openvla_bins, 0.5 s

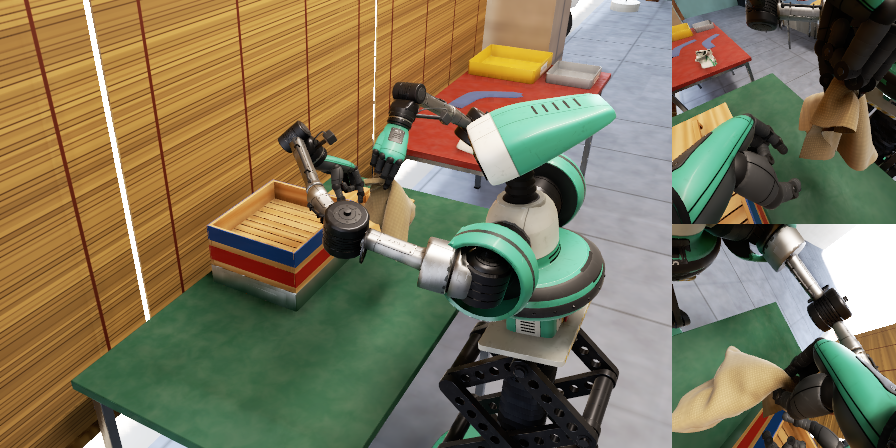R 122 -99 1612, -25 81 53, -18 50 -85, 0, tips 15 40 123, 17 56 125, 7 45 63, -10 43 56, -22 42 51. L 42 -58 1679, 30 95 13, -70 31 -64, 22, tips 15 -21 124, 15 -73 125, 6 -43 74, -10 -40 66, -22 -39 60. Base. Camera 1095, -1 -86 -51

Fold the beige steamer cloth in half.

130 131 127 128 123 125 0 128 128 128 128 128 128 128 128 128 128 128 128 128 128 128 139 123 135 126 142 136 59 128 128 128 128 128 128 128 128 128 128 128 128 128 128 128 128 128 128
